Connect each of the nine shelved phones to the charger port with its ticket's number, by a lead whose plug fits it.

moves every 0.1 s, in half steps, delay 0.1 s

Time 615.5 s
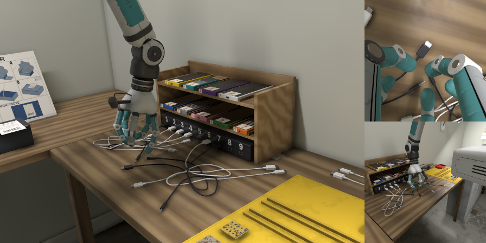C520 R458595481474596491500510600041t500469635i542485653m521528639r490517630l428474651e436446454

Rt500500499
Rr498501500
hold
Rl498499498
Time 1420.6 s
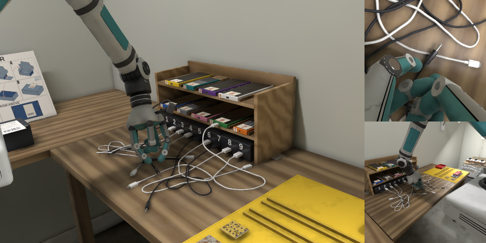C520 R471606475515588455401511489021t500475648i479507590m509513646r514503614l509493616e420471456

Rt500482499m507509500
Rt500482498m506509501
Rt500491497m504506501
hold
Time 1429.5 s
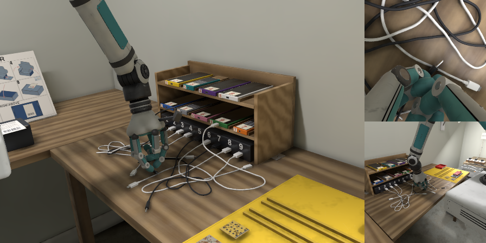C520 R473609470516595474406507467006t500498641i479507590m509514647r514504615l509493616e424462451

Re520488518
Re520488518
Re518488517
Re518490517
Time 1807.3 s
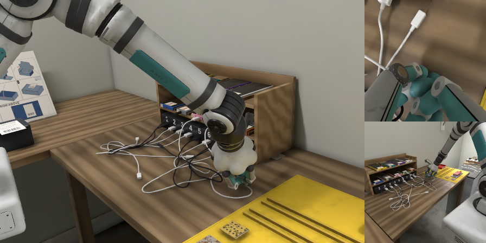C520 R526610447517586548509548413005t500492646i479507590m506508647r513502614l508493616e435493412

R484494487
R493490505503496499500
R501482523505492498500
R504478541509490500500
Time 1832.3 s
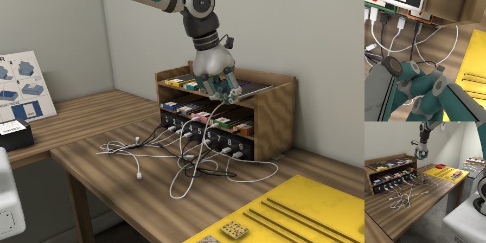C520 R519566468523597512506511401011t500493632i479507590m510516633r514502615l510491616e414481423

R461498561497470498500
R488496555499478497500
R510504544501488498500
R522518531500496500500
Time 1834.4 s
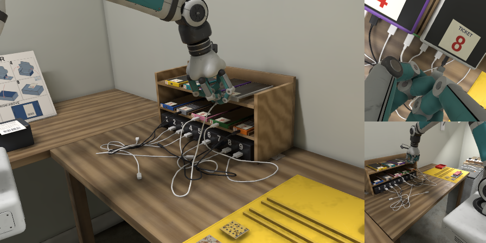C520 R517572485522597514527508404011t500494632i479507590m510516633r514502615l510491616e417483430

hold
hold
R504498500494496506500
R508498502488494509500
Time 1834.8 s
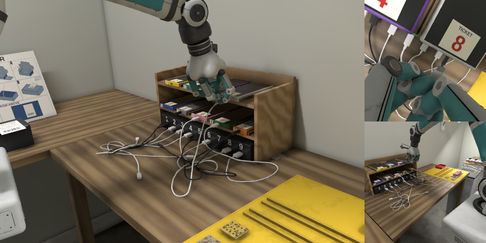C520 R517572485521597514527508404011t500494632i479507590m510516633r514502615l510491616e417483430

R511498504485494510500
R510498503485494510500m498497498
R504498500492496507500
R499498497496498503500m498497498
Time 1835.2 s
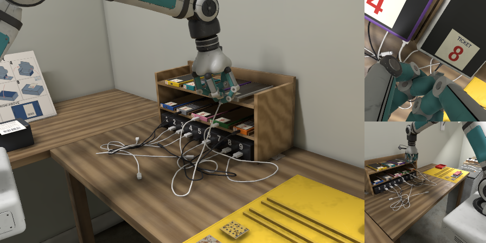C520 R519572486513599504531500405010t500494632i479507590m511516633r514502615l510491616e424489435

Rl502505495
hold
hold
hold
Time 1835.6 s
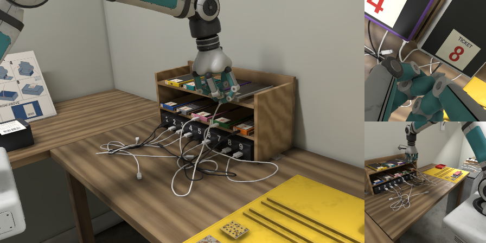C520 R519572486513599503532499405010t500494631i479507590m511516634r514502615l510491616e424489435

R501490498503502499500
R501480498506504497500
R502472501509504496500
R505468503509504496500
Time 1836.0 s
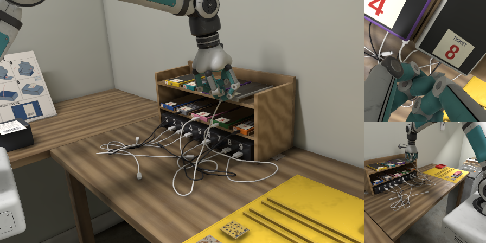C520 R519570486514599506530502405010t500494632i479507590m511516634r514502615l510491616e423488434

R516474511510502494500
R525486521510502494500m498497498
R530496524
R530502524504500497500
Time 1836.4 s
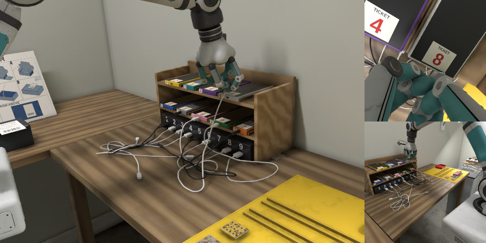C520 R524566490518598513528507404010t500494632i479507590m511516634r514502615l510491616e423488434

R527506522
R524506518
R520506513
R515506511
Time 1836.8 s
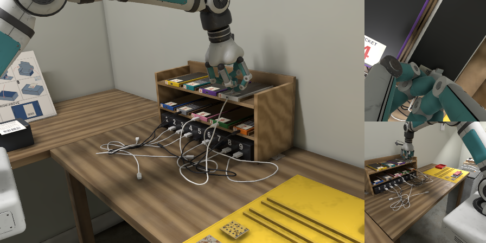C520 R530567496518597514528508404010t500494632i479507590m510516634r514502615l510491616e430494438

R510504508
R509502505
hold
hold
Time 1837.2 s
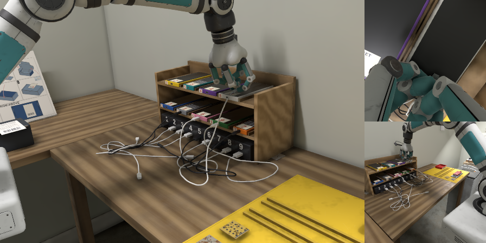C520 R532568497518597514528508404011t500494632i479507590m509517633r514502615l510491616e432496439

hold
hold
hold
hold
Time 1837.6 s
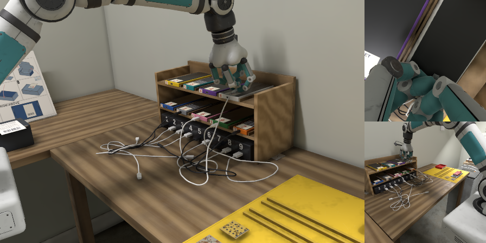C520 R532568497519597514528508404011t500494632i479507590m509517633r514502615l510491616e432496439

hold
hold
hold
hold
hold
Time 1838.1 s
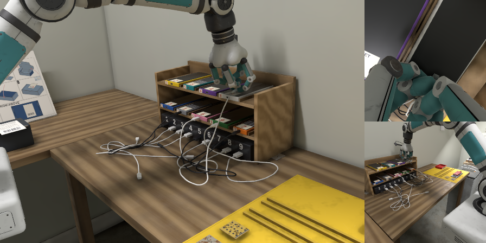C520 R532568497519597514528508404011t500494632i479507590m509517633r514502615l510491616e432496439

hold
hold
hold
hold
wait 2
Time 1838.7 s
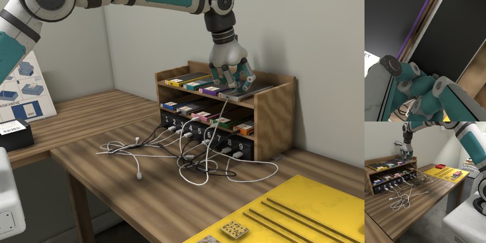C520 R532568497519597514528508404010t500494632i479507590m509517633r514502615l510491616e432496439

hold
hold
hold
hold
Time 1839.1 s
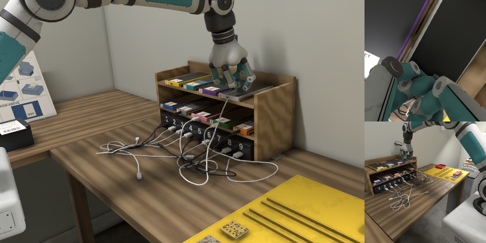C520 R532568497519597514528508404011t500494632i479507590m510517633r514502615l510491616e432496439

hold
hold
hold
hold
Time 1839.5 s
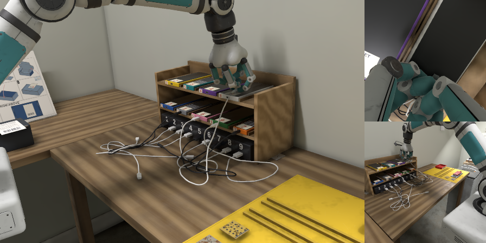C520 R532568497519597514528508404011t500494632i479507590m510517633r514502615l510491616e432496439

hold
hold
hold
hold
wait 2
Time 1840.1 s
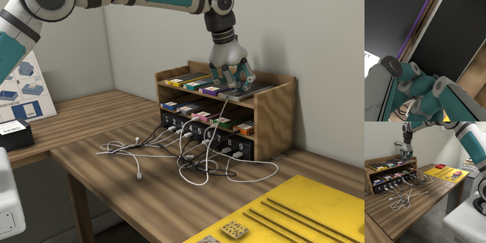C520 R532568497519597514528508404010t500494632i479507590m509517633r514502615l510491616e432496439

Rm499497499
hold
hold
hold
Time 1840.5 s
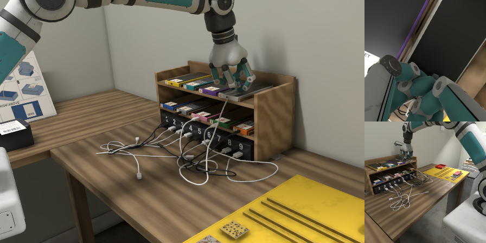C520 R532568497519597514528508404010t500494632i479507590m509517633r514502615l510491616e432496439

hold
hold
hold
hold
hold
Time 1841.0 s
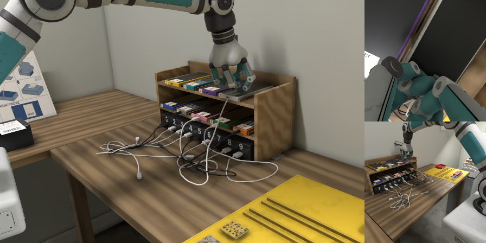C520 R532568497519597514528508404011t500494632i479507590m509517633r514502615l510491616e432496439

Rr498491492l504508492
hold
hold
Rm499494501
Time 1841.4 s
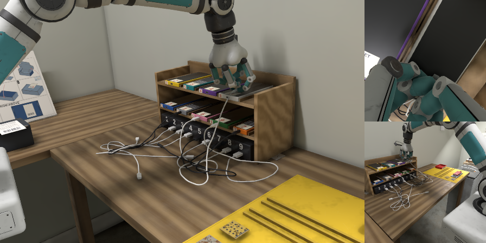C520 R532568497519597514528508404010t500494632i479507590m509517634r514502615l510491615e432496439

hold
hold
hold
hold
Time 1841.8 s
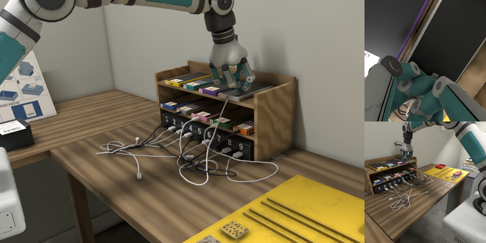C520 R532568497519597514528508404010t500494633i479507590m509516636r514502615l510491615e432496439

hold
hold
hold
hold
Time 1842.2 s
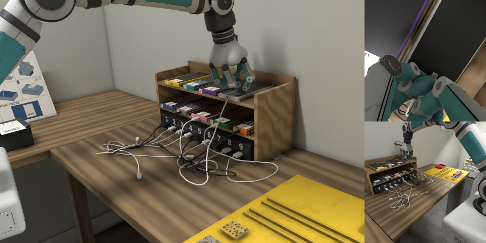C520 R532568497519597514528508404010t500493633i479507590m509516636r514502615l510491616e432496439

hold
hold
R496498495
R491494491m499495498
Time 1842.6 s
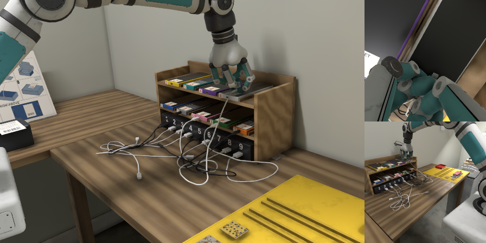C520 R532568497519597514528508404010t500493632i479507590m509516636r514502615l510491616e432496439

R480492482499498497500
R471494475
R464494471500498496500
R464496471500498496500
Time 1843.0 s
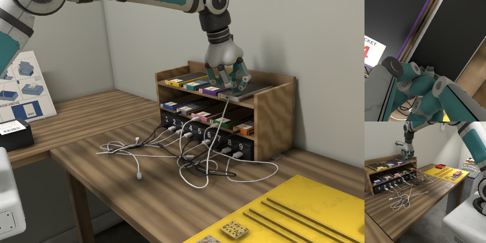C520 R528567494520597513529507405007t500495631i479507590m509512635r514502615l510491615e427492437

R469502474499500497500
R477510480499500497500r498491492
R488516489
R494516494
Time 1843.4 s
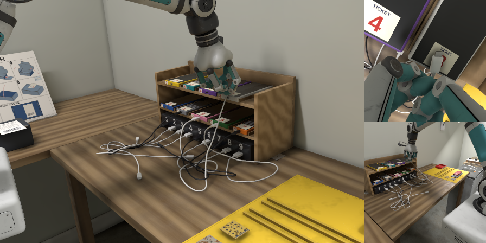C520 R522568489523596513530506405007t500495632i479507590m508511634r514502615l510491615e420486433

R499514497
R499510497
hold
R499500497
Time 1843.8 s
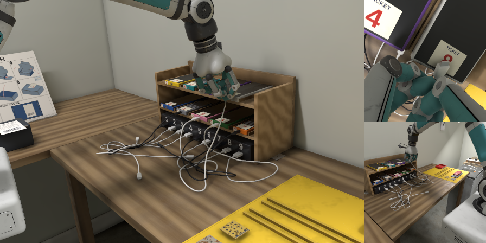C520 R522572488523596513530506405007t500494632i479507590m508511634r514502615l510491615e420486433

hold
hold
hold
hold
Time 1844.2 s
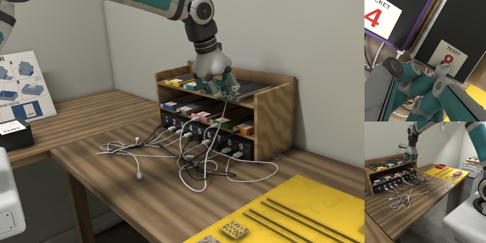C520 R522572488523596513530506405006t500495631i479507590m508511634r514502615l510491615e420486433

R494498490
R487500479501502503500
R483500465503504504500
R485502453503506502500
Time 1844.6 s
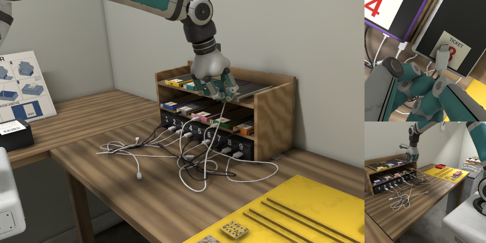C520 R519572484521597514529507405006t500495631i479507590m508511634r514502615l510491615e418484431

R501510441503514502500
R519518433502524501500
R532524426500530500500
R534524423500532500500
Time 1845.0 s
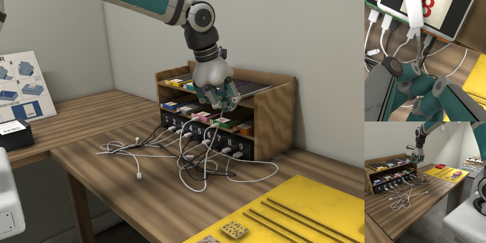C520 R523576470523597512513509401006t500495632i479507590m508511634r514502615l510491615e419484426

R537524422500532500500
R537524422500532500500
R535526421500532500500
R530528421498534499500
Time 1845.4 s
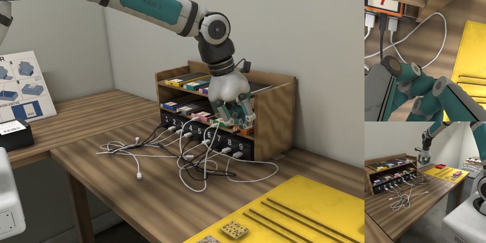C520 R530581455524597507492509401007t500494632i479507590m508511634r514502615l510491615e422485424

R519530421498534499500
R504534422500534500500
R496536420500534500500
R494536421498534499500
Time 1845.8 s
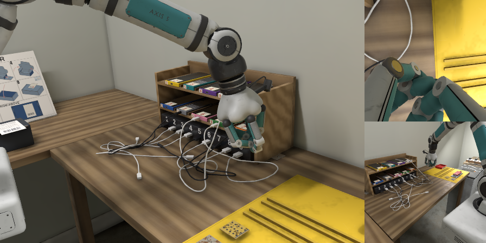C520 R534590436525597499463509407006t500495631i479507590m508511634r514502615l510491615e427487419

R492538420498536499500
R488538422498534499500
R479534431500530500500
R467530445500526500500
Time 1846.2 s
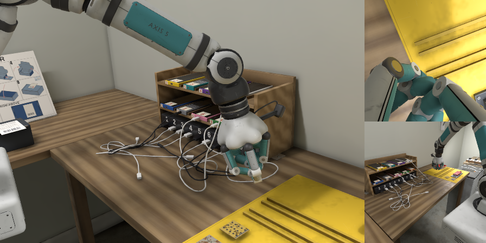C520 R532597421524597493443509418006t500495631i479507590m508511634r514502615l510491615e428487416

R455524457498520499500
R445520467498516499500
R443518471500514500500
R445518472500514500500
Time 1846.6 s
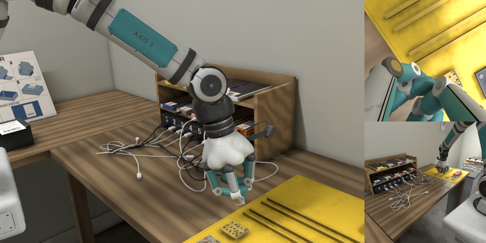C520 R522603411524597489432509428006t500495631i479507590m508511634r514502615l510491615e424485413

R455516475500512500500
R468512484500508500500
R483506490499504502500
R493500496
